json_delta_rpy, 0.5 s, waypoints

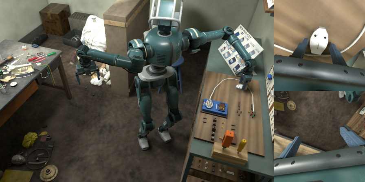R 164 -571 345, 0 0 -100, 0 100 0, 110. L 308 585 55, 1 1 -100, -93 38 -1, 60. Base. Camera 1252 -659 1253, -68 25 -69, 35 94 0

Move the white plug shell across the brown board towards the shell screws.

{"right": {"position": {"x": 0.1, "y": 0.1, "z": 0.0}}, "left": {"position": {"x": 1.7, "y": -0.8, "z": -15.1}, "rotation": {"roll": -0.1, "pitch": 0.0, "yaw": 0.2}}, "base": {"forward": -0.1, "left": 0.0, "turn_left": 0.0}}
